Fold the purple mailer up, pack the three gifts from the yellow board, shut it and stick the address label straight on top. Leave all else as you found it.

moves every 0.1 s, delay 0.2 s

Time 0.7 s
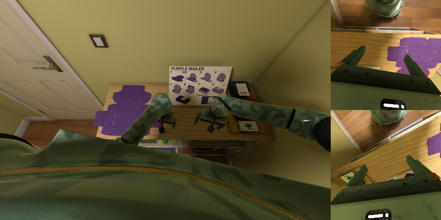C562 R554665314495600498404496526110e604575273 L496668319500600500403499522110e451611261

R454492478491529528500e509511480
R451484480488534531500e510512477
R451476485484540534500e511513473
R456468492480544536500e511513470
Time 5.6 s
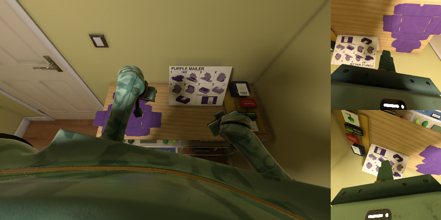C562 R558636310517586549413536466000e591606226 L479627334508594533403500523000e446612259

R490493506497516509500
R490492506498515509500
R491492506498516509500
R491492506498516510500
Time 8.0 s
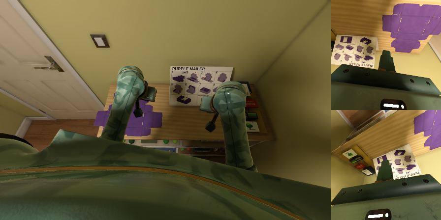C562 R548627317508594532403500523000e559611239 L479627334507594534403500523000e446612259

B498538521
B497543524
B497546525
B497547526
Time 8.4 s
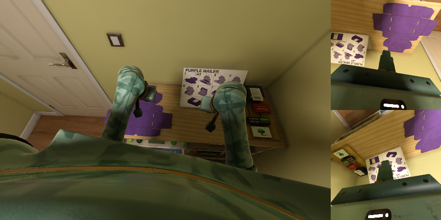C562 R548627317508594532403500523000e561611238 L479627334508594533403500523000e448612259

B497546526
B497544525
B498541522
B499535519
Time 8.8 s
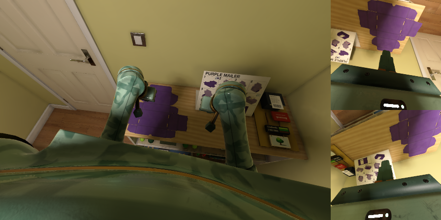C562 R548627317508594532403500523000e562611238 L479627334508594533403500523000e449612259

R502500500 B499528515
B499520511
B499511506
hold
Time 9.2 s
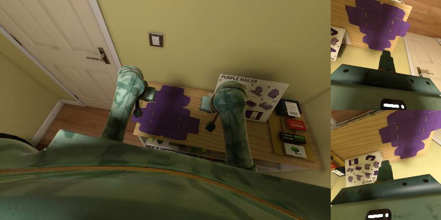C562 R548627317508594532403501524000e561611238 L479627334508594533403500523000e448612259

hold
hold
hold
hold
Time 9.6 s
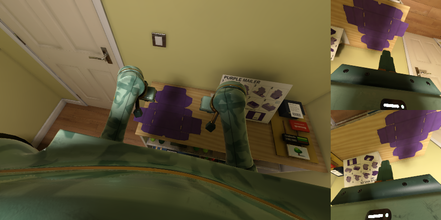C562 R548627317508594532403500524000e559611239 L479627334508594534403500523000e446612259

hold
hold
hold
hold
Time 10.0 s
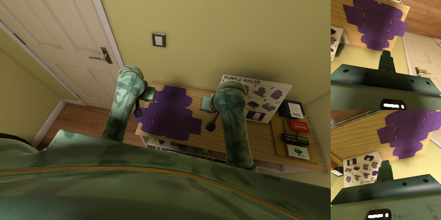C562 R548627317508594532403500523000e560611239 L479627334508594533403500523000e446612259

hold
hold
R500502500 L500502500
R500505500e500506500 L500505500e500506500
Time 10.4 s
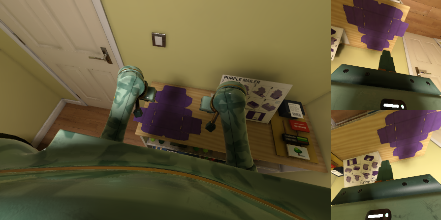C562 R548627317508594532403500523000e559611239 L479627334508594533403500523000e446612259

R500509499e499511500 L500509499e501511500
R500513499e498515500 L500513499e502515500
R500517500e499517500 L500517500e501517500
R500521500e501520500 L500521500e500520500
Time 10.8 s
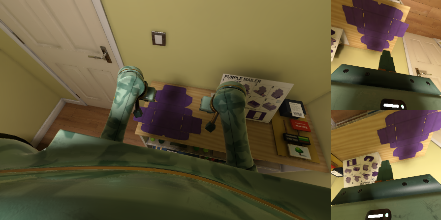C562 R548627317508594532403500523000e560611239 L479627334508594533403500523000e446611259

R500524500e503522499 L500524500e497522500
R500527500e505522499 L500527500e495522500
R500525500e502522499 L500525500e497522500
R500522500e500522500 L500522499e499522500
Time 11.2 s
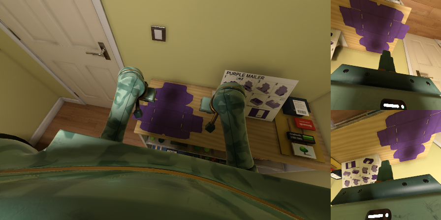C562 R548628317508594532403500523000e560610238 L479628333508594533403500523000e445611259

R500520500e499522500 L500520499e501522500
R500521499e500522500 L500522500e501522500
R500521499e500522500 L500522500e501522500
R500522500e500522500 L500522500e500522500
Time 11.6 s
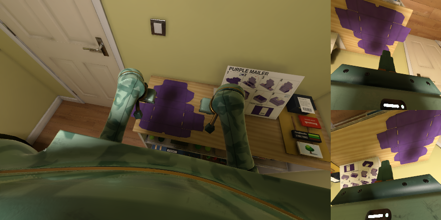C562 R548629317508594532403500523000e561610238 L479629333508594533403500523000e444611258

R500521500e499522501 L500521499e501522500
R500521500e500522500 L500521500e500522501
R500521500e499522501 L500521500e501522501
R500523500e500522500 L500522500e500522500
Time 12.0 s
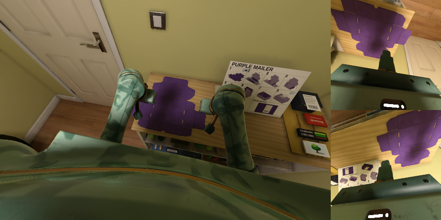C562 R548629316508594532403500523000e560611237 L479629332508594533403500523000e444611257

R500521500e500522500 L500521500e500521500
R501521499e500522500 L500521499e501522500
R500521499e500522501 L500521499e501522500
R500522500e499522501 L500522500e501522501
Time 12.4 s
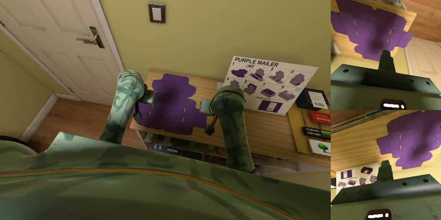C562 R548629315508594532403500523000e560611236 L478629331508594533403500523000e444611257

R500522500e500522501 L500522500e500522501
R500521500e499522501 L500521500e501522501
R500522500e499523501 L500522499e500522500
R500522500e499522501 L500522500e500522501
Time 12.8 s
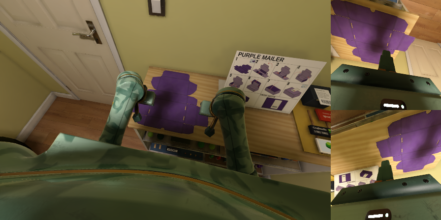C562 R547629314508594532403500523000e560611235 L478629330508594533403500523000e444611255

R500522499e500522501 L499522500e500522501
R500521499e500522501 L500521500e501522501
R500521500e499522501 L500521499e502522500
R500522500e499522501 L500522500e501522500
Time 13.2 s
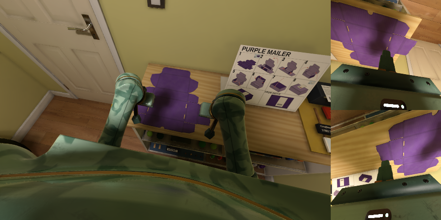C562 R547629312508594532403500523000e559611233 L478629328508594533403500523000e443612254

R500522500e500522501 L500522500e500522501
R500521500e499522501 L500521500e501522501
R500520500e499522501 L500520500e502522501
R500521499e499522501 L499520500e501522501
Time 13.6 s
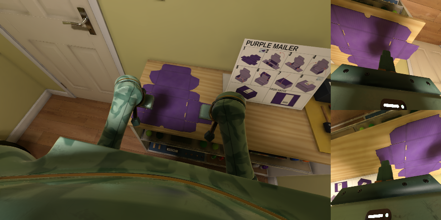C562 R547629310508594532403500523000e559611231 L477629326508594533403500523000e443612251

R500521499e499522501 L499520499e501522501
R500518500e497522502 L500518500e503522501
R500515500e493522503 L501515500e507522501
R500511500e495516503 L500511500e506516501
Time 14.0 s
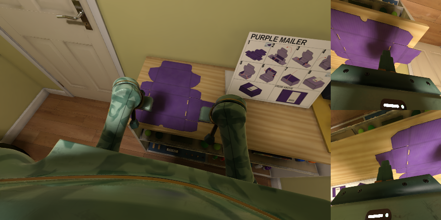C562 R546629307508594532403500523000e558611229 L477628323508594533403500523000e443612249

R500507500e498509501 L500507500e502509500
Re501502501 Le499502500
R500501499 L500501499
hold
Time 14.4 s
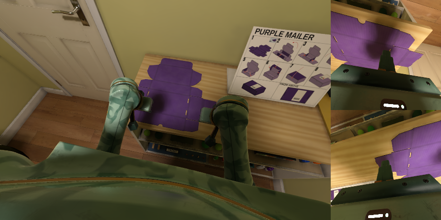C562 R546627305508594533403500523000e556613228 L476626322508594534403500523000e445613247

hold
R496512499 L498512499
R493525499 L497524499
R492531499 L496530499
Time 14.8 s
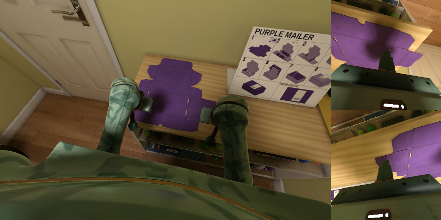C562 R545627305508594533403500524000e556613228 L476627322508594534403500523000e444613247

R492529499 L498527499
R494522499 L499521499
R497514499 L500514499
R499510499e510500500 L500510499
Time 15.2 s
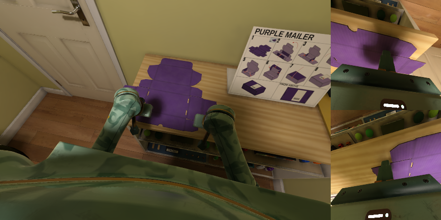C562 R542639305508594532403501524000e563613225 L475639321507594533403500523000e435613246

R500508500 L501507499
L501505500
hold
hold
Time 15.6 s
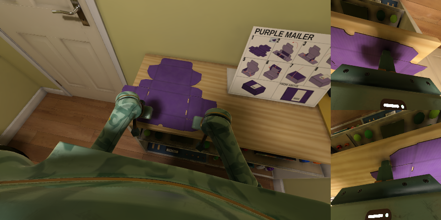C562 R542642305508594533403500524000e567613225 L475641322508594534403500523000e432613246

Le489498506
Le478496514
Le472494520
L502505500e471493522
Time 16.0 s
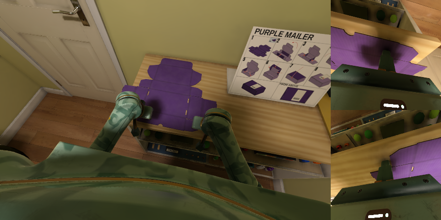C562 R542642305508594533403500523000e567613225 L475641322508594534403500523000e430613247

Le476493519
Re513498505
Re521497509
R496503501
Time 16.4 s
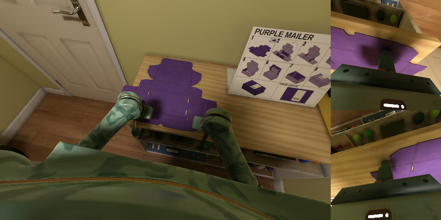C562 R542642305508594533403500524000e567613225 L475641322507594534403499522000e420610255

R489502503
R486500504
R490497503
R492492502
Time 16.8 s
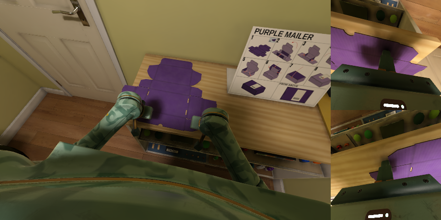C562 R540642306509594532403501524000e570612228 L475641322507594534403499522000e419610256

R491487502
R488482502
R484479503
R478478505
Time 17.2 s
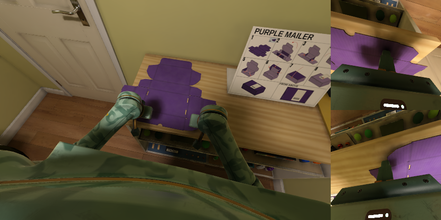C562 R539638306510594532403502524000e566612229 L474641322506594534403499522000e419610256

R472481506
R466488508
R464498509e484496514
R470504508e495497515 L502505499
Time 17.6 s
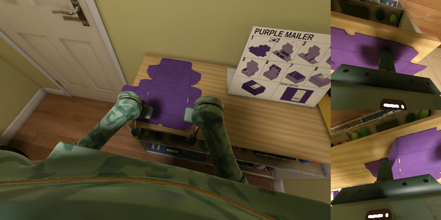C562 R531630308509594532403501524000e554612232 L475641322507594534403499522000e419610256

R474511506e500497512
R479516505e500499507
R484519504e501499503
R491518502e504500502
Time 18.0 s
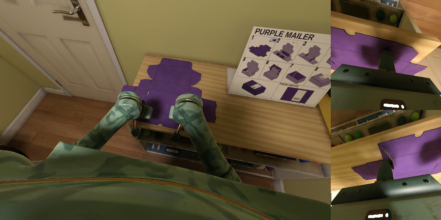C562 R519633310509594532403501524000e550611237 L475641322507594534403499522000e419610256

R496515501
R499511500 L499501500
R500508500 L493496501
R500504500 L478493505
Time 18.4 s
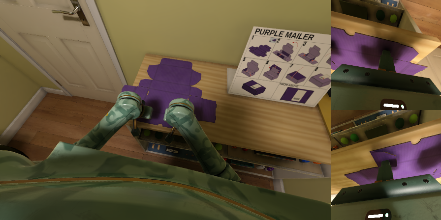C562 R515639311508594532403500524000e551611239 L475641322507594534403499522000e419610256

R500503500 L462493509
L452497511
L450502511
L461506509
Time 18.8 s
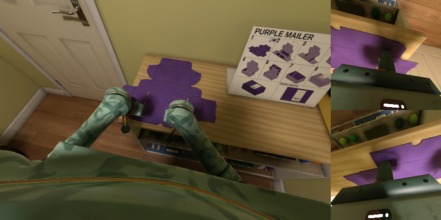C562 R515640311508594533403500524000e552611239 L464639324508594533403500523000e413608256

L481510505
L500509500
L511504497
L513500497
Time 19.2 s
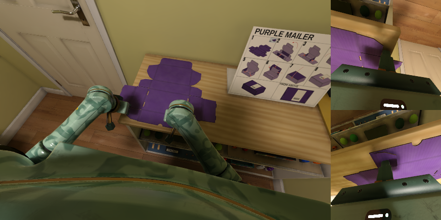C562 R515640311508594533403500524000e552611239 L451642327508594533403500523000e401602254

L511498497
L510493498
L509488498
L512482497500501498500
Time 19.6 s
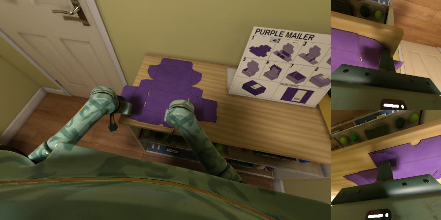C562 R516640311509594533403501524000e552611238 L453642326506594534403498522000e403603254

L515478497
L522478495
L528481494
L533488493
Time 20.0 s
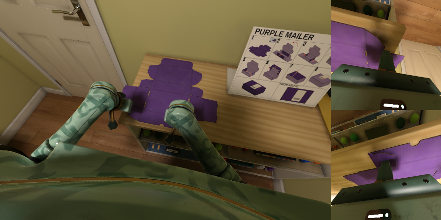C562 R516640311509594533403501524000e552611239 L456633326506594534403498523000e405604256

L536498492
L532504493
L528511494
L522516495
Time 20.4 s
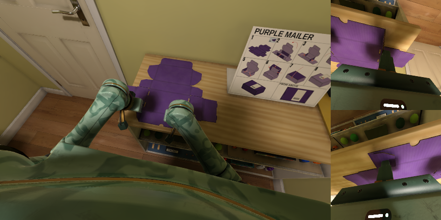C562 R515640311509594533403501524000e552611239 L468630323507594534403499523000e415608259

L516519496
L509518498e496499501
L504515499
L501511500
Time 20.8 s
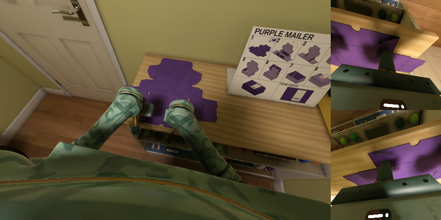C562 R515640311508594533403500524000e552611239 L477636321507594534403499523000e420610259

L500508500
L500505500
hold
R505503497 L506503496
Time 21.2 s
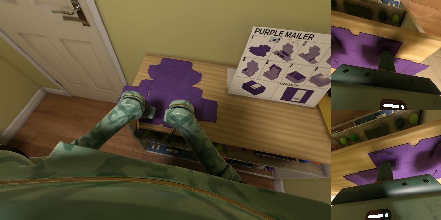C562 R515640311508594533403500524000e552611239 L478640321508594534403500523000e419609259

R516503492 L516503491499499500500
R525503487499499500500 L526503486
R528503486e525503485 L529503484
R528504487500499500500e526502485 L528503484499499500500
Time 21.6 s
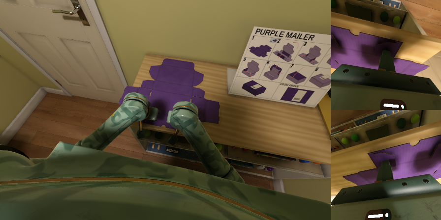C562 R520640309508594533403500523000e554611237 L482640319507594534402500522000e422610258

R528504488e525501484 L528503485
R528504487499499499500e523500484 L528503485499499499500
R528504487499499499500e524499485 L529503485
R522499490 L521499488
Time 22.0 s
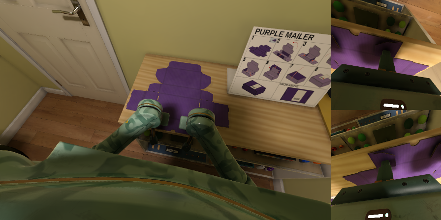C562 R530640304507594533402499522000e564612230 L493640313506594534402499521000e432612255

R513493495 L510492494
R508477499 L499478500
R507459499 L493463502
R517459505 L495462510
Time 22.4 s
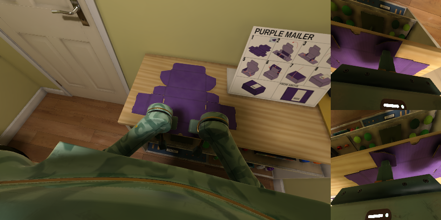C562 R537638300507594533402500521000e569612225 L499638309507594533402500521000e438613253

R531471516e486499517 L499469524e531496514
R541485526e508497524 L504482538e523494529
R544495531e523495525 L508495545
R541502534e532492525 L509504546
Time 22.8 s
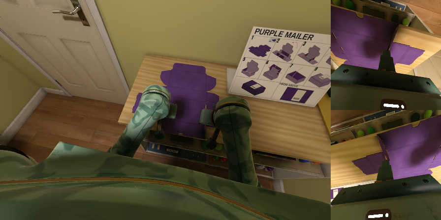C562 R547624305507594533402500521000e560613229 L498624316508594533402501521000e450612252

R536509538 L509510545
R530513542 L509514544
R526517545 L509517544
R522517544 L508517543
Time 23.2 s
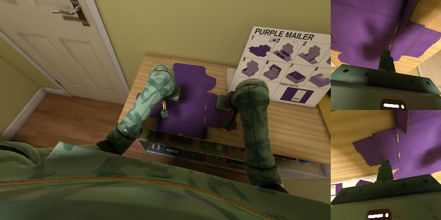C562 R563626319507594532402500521000e572610239 L502626335507594533402500520000e453609269

R520517541 L508515540
R516512531 L506511530
R509507518 L503506517
R503502506 L501503507
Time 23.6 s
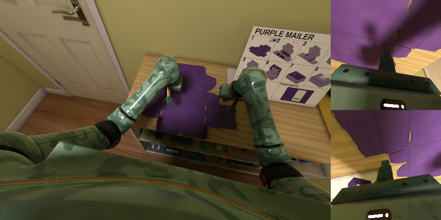C562 R572633337507595532402501521000e580604250 L505633352506594533402500520000e452603283

R500500501
hold
hold
R499501500 L500501499
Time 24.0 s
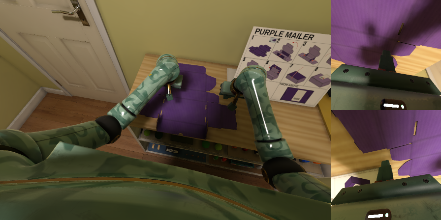C562 R574634340507594532402500521000e581602254 L506634355507594533402500520000e452601287

R499510502 L499508500
R499518505 L499516500
R500518504 L499517500
R499513502 L500513500
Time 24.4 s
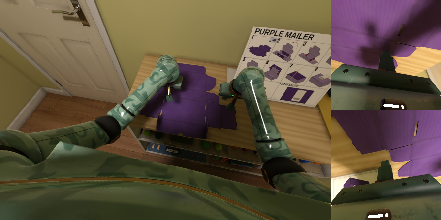C562 R574637341508594532402501521000e581602254 L505637355507594533402500520000e452601287

R498508499 L500509499
R497505500 L500506499
R493502501 L500506499e496500502
R488501503
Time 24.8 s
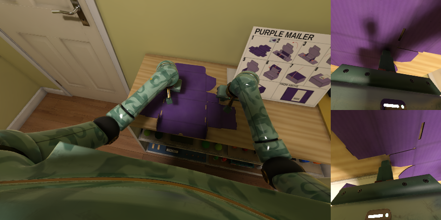C562 R573642342508594533402501521000e581602254 L505641355507594534402500520000e451601286

R488499503
R491496502
R491490502
R490485502
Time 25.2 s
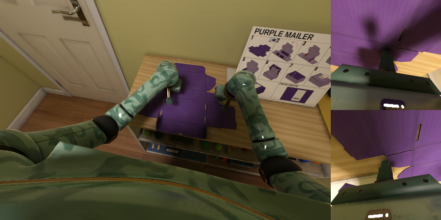C562 R571642342509594532402502522000e579602255 L505641356506594534402499520000e449601287

R486480503
R481478504
R474478505
R469483506
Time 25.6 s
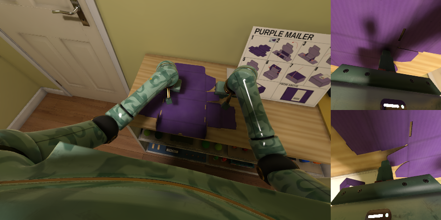C562 R569635343509594532402502522000e578602256 L505641356506594534402499520000e449601287

R464493507
R466501507e485497509
R470506506
R476513505
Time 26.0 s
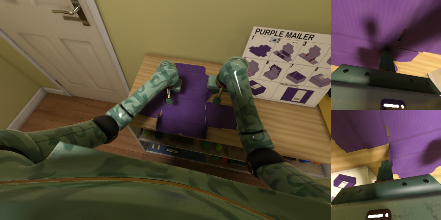C562 R557630345508594532402501521000e571601260 L505641355507594534402500520000e450601287

R481518504
R487519502
R493517501
R497514500 L500505499
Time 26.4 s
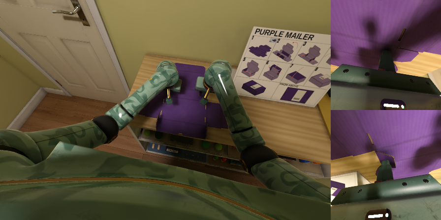C562 R548635347508594533402501521000e567600263 L505641355507594534402500520000e450601287

R500510500 L495500500
R500507500 L487495501
L470494505
R500503500 L457495508
